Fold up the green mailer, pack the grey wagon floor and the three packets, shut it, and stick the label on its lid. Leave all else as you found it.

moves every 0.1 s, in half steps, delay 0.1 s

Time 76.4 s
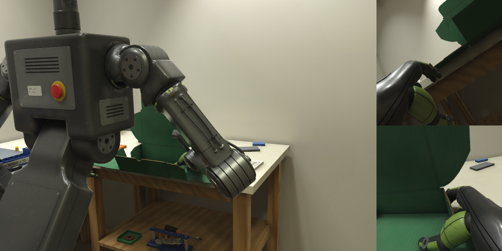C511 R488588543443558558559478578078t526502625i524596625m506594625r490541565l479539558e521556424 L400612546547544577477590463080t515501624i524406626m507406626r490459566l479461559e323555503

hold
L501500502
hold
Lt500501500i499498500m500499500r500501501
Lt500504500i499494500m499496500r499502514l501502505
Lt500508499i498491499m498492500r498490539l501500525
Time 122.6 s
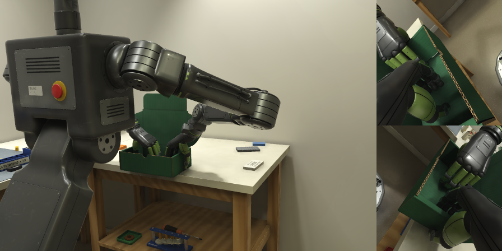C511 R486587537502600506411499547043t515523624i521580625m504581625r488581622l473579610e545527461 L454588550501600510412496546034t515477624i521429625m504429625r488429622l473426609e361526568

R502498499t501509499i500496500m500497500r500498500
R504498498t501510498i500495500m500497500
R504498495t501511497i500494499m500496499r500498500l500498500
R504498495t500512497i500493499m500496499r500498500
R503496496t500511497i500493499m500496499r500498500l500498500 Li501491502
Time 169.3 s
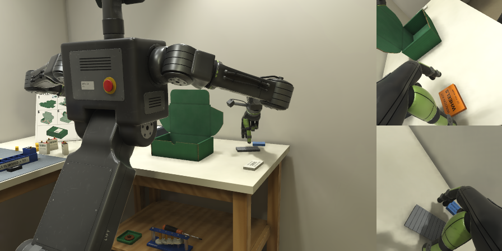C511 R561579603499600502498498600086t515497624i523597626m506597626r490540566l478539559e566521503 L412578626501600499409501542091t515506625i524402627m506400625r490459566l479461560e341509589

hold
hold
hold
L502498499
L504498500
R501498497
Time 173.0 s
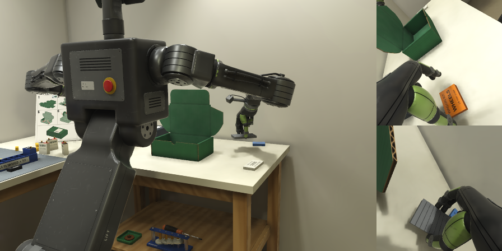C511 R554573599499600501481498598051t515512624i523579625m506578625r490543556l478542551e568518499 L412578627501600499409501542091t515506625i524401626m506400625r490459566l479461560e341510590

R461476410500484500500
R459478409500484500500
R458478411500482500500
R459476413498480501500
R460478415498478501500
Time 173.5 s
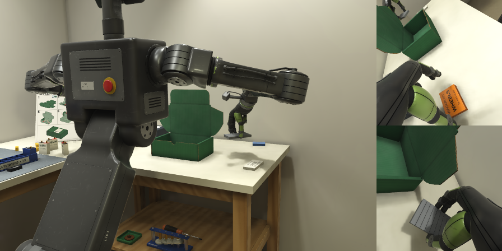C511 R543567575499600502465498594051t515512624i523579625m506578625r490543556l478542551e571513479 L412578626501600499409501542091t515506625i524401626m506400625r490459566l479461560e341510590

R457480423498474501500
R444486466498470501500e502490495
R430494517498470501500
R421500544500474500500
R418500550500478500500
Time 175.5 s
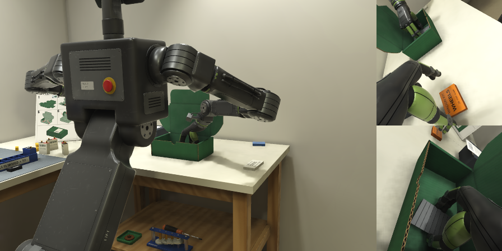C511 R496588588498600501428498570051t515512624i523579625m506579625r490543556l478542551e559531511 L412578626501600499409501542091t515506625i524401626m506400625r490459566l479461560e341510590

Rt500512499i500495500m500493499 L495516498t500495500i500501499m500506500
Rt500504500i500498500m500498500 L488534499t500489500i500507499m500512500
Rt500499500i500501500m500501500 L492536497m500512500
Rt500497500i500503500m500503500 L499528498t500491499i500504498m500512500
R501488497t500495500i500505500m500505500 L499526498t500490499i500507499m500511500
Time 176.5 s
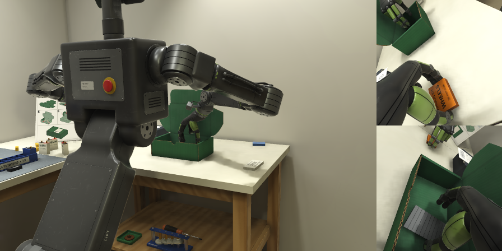C511 R497572587498600501428498570075t515501624i523591625m506592625r490541562l478540556e562524511 L410588627500600500409501542060t515491624i524415626m506417625r490459565l479461559e343513590

R552448457500496500500r500500502l500500502e532460449 Li499503500l501500497
R575484445500492500500r500500502 Lt500484499i500505500m500509499r500500497
R585502439500490500500r500500502 Li500505500m500510499r500500497l501500497
R588504440500488500500r500500502l501500501 Lr500500497
R586502441498488501500r500499501 Lt500484498m500510498r500500497l500500498
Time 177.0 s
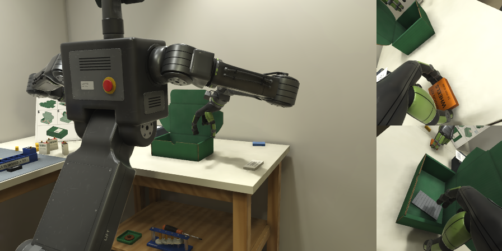C511 R517566574498600502423498564075t515501624i523591625m506592625r490541565l478539559e570517491 L410588627500600500409500542057t515490624i523417626m506418625r490460561l480461555e343513590

R585504442498488501500r500499501 Lr500500497l500500498
R585504442500488500500
R585504442500488500500 L501498497r499499498l500499498
R586504441500488500500 L501480497
R583506443500490500500 L503454496499498498500
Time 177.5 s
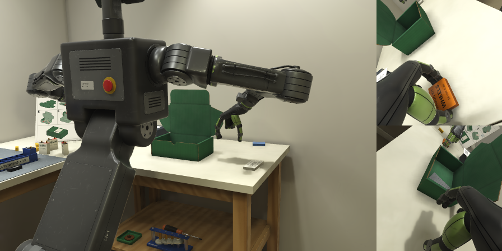C511 R538568560498600501418497557075t515501624i523591625m506592625r490540566l479540559e571512476 L410588626500600499409501542057t515489624i523417626m506418625r490459557l479460552e343513590

R576514442499492498500 L513424495500494500500r500499499l500499499e486468496
R564526446499494498500e497484468 L522414491500492500500
R546544455 L517442493500494500500
R531554468 L507480496r500498499l500499500
R513538482 L502498499
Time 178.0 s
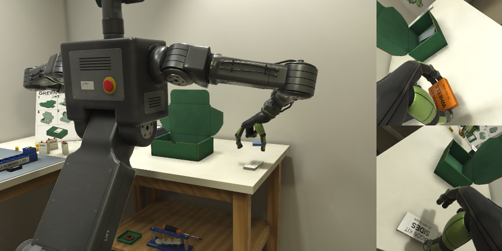C511 R555576546498600501415498552075t515501624i523591625m506592625r490540566l479540559e570508465 L414572625501600500407501537057t515489624i523417626m506418625r490458556l478459551e340507589

hold
R499498498 L497498499
hold
hold
hold
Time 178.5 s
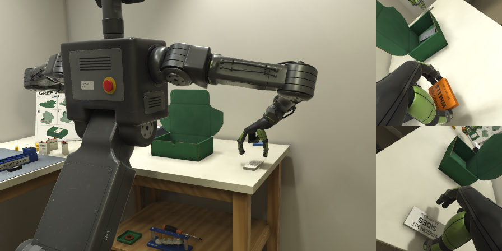C511 R556579545498600501415498552075t515501624i523591625m506592625r490540566l479540559e569509464 L414573625501600499407501538057t515489624i523417626m506418625r490457556l478458551e340507589

L537480489500498500500
L575460479500494500500
L592456474502494499500
L593462471502494499500
L592474465500494500500
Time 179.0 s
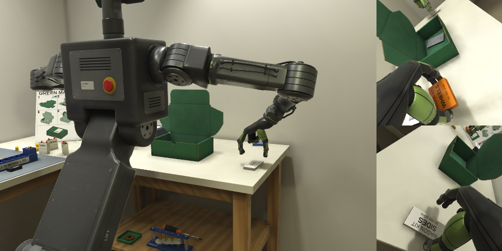C511 R557579545498600501415498552075t515501624i523591625m506592625r490540566l479540559e569509464 L433565620501600500406501534057t515489624i523417626m506418625r490457556l478458551e347509595

L589486460500494500500
L590496457500494500500
L592498456500492500500e559510534
L589498455500492500500
L588498453502494499500
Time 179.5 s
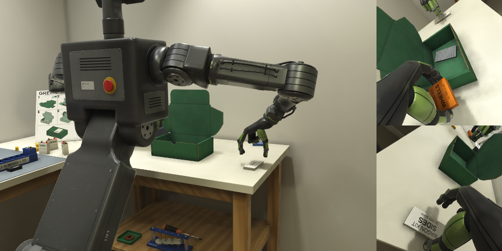C511 R557579545498600501415498552075t515501624i523591625m506592625r490540566l479540559e569509464 L458564609500600499404500528057t515489624i523417626m506418625r490457556l478458551e363512604

L590500452501494497500
L589500455499492498500
L588500453500494500500
L588500453502494499500e590508516
L587506454e589508510
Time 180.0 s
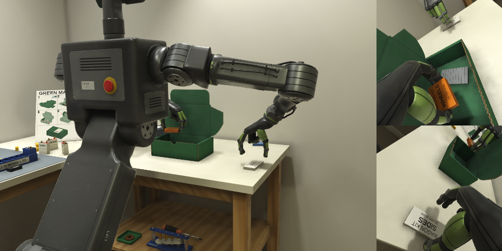C511 R557579545498600501415498552075t515501624i523591625m506592625r490540566l479540559e569509464 L484564597500600500402501522057t515489624i523417626m506418625r490457556l478458551e386516610

R497498499 L578520459499496498500e582516502
L554550469499498498500
L525576482
L505574493
L497556499
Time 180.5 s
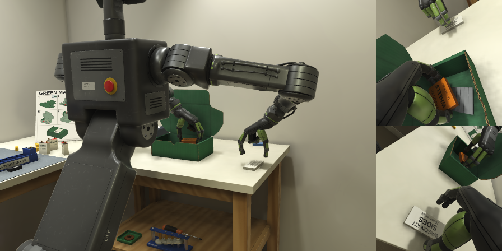C511 R557579545498600501415498552075t515501624i523591625m506592625r490540566l479540559e569509464 L497577590500600499402501521057t515489624i523417626m506418625r490457556l478458551e399522609

L496538500
L497528499
L499514498
hold
hold
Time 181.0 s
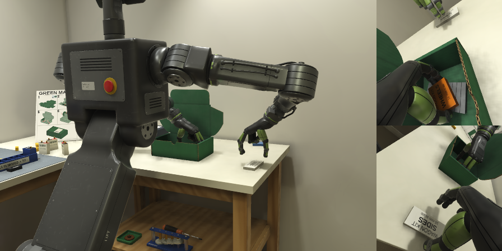C511 R557579545498600501415498552075t515501624i523591625m506592625r490540566l479540559e569509464 L497586590501600499402501521057t515489624i523417626m506418625r490457556l478458551e400528607

hold
Lt499484499i500504500
L496496500
L494496501
hold
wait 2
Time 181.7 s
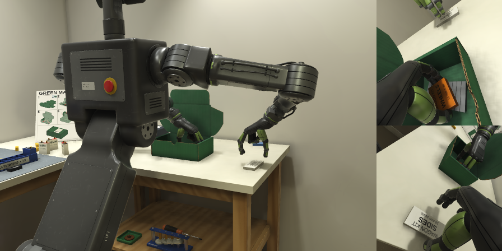C511 R557579545498600501415498552075t515501624i523591625m506592625r490540566l479540559e569509464 L497585590501600499402501521057t514489624i524417626m507418625r490457556l478458551e399528607

R498516501t500512500i500488500m500488500 Lt500492500i500502500m500505500
R498534501 Lt501500500i500501500m500501500
R498536501t500511500i500489500m500488500 Lt500502500i500498500m500498500
R497528499t500510500i500488500m500488500 Lt500504500i500495500m500496500
R497526499t500509500i500490500m500489500 L497488499t500507500i500492500m500492500r500501502l500501501
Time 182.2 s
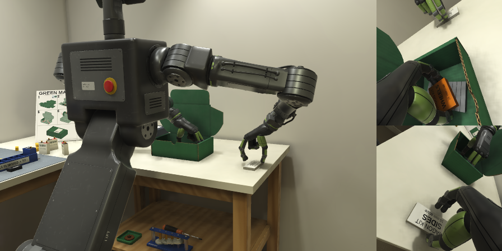C511 R557586545498600501415498552046t515515625i523576626m506576626r490540566l479540559e569512466 L497585590501600499402501521062t515492625i524414626m507415626r490457556l478458551e399528607

R497524499t500509500i500494500m500494500 L497472499t500506500i500495500r500504503l501502505
R498516496500500500500t500500499i500499499m500500499 L497448499t500503500m500497500r500501505l500501503
R498510496t500507499i500496499m500497499r500500498l500500499 L496426500r500501503l501502503
Rt501508498m500495498r500500497l500500497 L486412503r500499505l501502503e489450517
Rt501510499i499494499m500494499r500500497 L471412509500502500500
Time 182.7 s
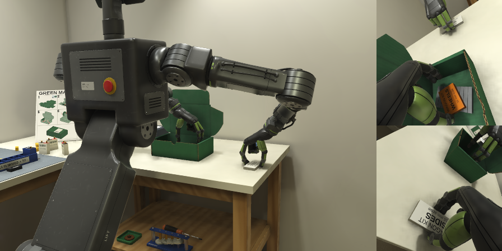C511 R557589545498600501415498552041t515517624i524573625m506573625r490540564l479540558e569514467 L495570591501600500402501521073t514497625i524409626m507410626r490459561l479461556e398520610

Rt501512499i499493499m500493499r500500497l501500498 L452424521500508496500r500499503l500500502
Rt501513499i499492499r500500497l501501498 L436434534498516492500r500500502
Rt501514498m500493498r500500497l500501498 L428444540499524489500l500500501
L426448544499526489500l500500501
Rr500500497l500500498 L425452546498528488500r500501501l500500501
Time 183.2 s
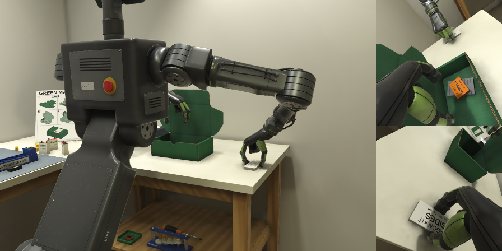C511 R557589545498600501415498552040t515517624i524572625m506572625r490540560l479541554e569514467 L479552599509600499407509536073t514497625i524409626m507410626r490459565l478462559e379512610

R498502496 L425456546498530488500
R496482497r500501498l500501498 L427460545500530487500
R496456500 L429462546499532485500
R488426511500506500500 L430464544499532485500e469492489
R479414516500510500500t501515498r499501499l500501499 L434468542499532485500
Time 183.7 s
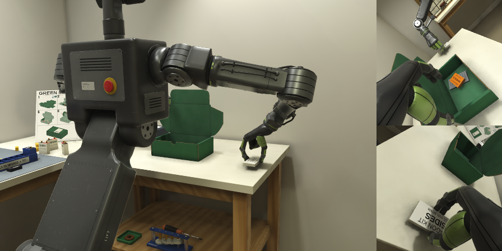C511 R556581546498600501416498554040t515517624i524572626m506572625r490541558l478541552e569511465 L460541612522597493423521561073t514497625i524410626m507410626r490460566l478461559e365511606

R483440511 L439470543499532485500
L449476540498532488500
R500498500r500501499 L462480540498532488500
L480486544500530487500
L504496559501530488500
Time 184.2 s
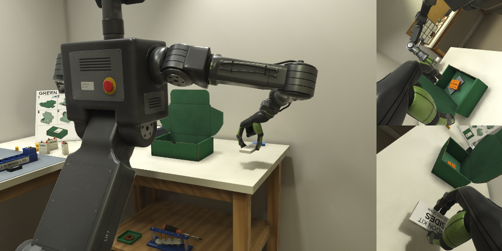C511 R554574548498600501417498556040t515517624i524572626m506572625r490542556l478542551e570509464 L448535624533593484448531580073t514497625i524410626m507410626r490460566l478461559e368511607

L525504568501528488500
L525504548501518493500
L511502517
hold
hold
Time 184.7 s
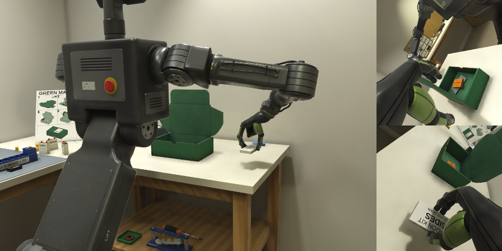C511 R554574548498600501417498556040t515517624i524572626m506572625r490542556l478542551e570509464 L452535633536591480462534586073t514497625i524410626m507410626r490460566l478461559e382511611

L497500499500500500500
hold
hold
R498498501 L499498498
hold
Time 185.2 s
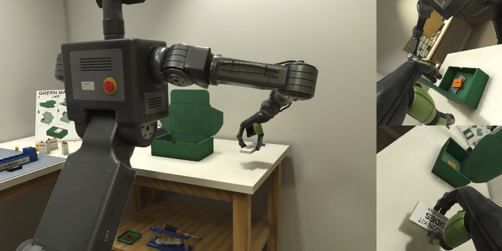C511 R554574548498600501417498556040t515517624i524572626m506572625r490542556l478542551e570509464 L452536634535591479462534586073t514497625i524410626m507410626r490460566l478461559e383511611

hold
R472476528500504500500
R445458558500506500500e508504545
R431454570500506500500
R427460568500506500500
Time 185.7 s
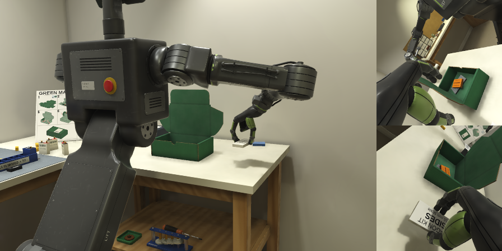C511 R544567558498600501419498559040t515517624i524572626m506572625r490542556l478542551e571510472 L452535633535591480462534586073t514497625i524410626m507410626r490460566l478461559e383511611

R421476560502506499500
R414488556502506499500
R410496552500508500500
R410498552500508500500
R409500550501508502500e486518577
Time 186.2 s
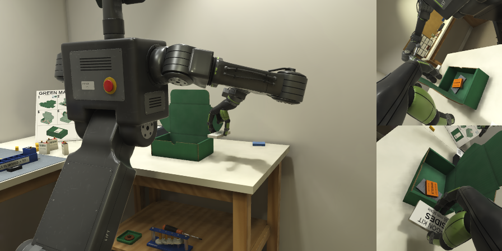C511 R521564574498600500423498563040t515517624i524572626m506572625r490542556l478542551e570515491 L452535633535591480462534586073t514497625i524410626m507410626r490460566l478461559e383511611

R412498551503508501500e483512579
R409498550502506499500
R411500549500506500500
R411500549500506500500
R411502549503506501500
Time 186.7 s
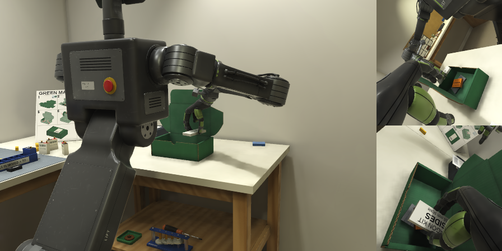C511 R497565588498600500427498568040t515517624i524572626m506572625r490542556l478542551e563520514 L452536634535591479462534586073t514497625i524410626m507410626r490460566l478461559e383511611

R417514544503504501500
R427534538500504500500
R455562522500502500500
R481584508e478538505
R497576499
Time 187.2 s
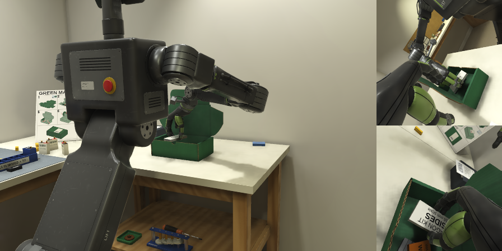C511 R481578597498600500428498570040t515517624i524572626m506572625r490542556l478542551e552528526 L452536634536591479462534586073t514497625i524410626m507410626r490460566l478461559e383511611

R501554497
R500538496
R501526497
R501514497
hold
